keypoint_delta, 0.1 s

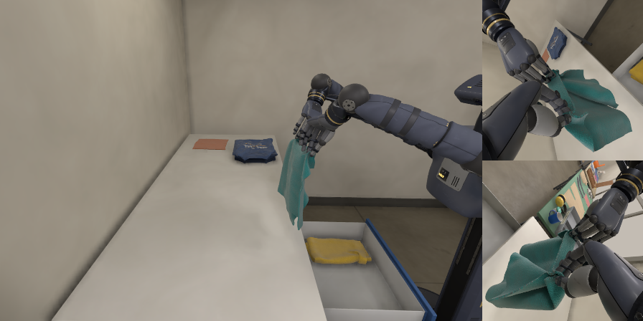R 227 295 929, -41 91 2, -4 0 -100, 2, tips 14 40 123, 20 58 125, 3 57 126, -13 50 121, -28 52 109. L 224 295 798, -40 92 1, -3 0 -100, 0, tips 17 -42 123, 22 -55 125, 9 -53 126, -13 -49 122, -28 -50 109. Base. Camera 1487, 0 38 93, 100 0 0

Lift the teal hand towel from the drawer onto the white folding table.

R488501506496498494496498503t507540475i499476489m502486493r500500501l500500500 L486500506498498500498498500t504461475i497522489m496515492r500500500l500501501
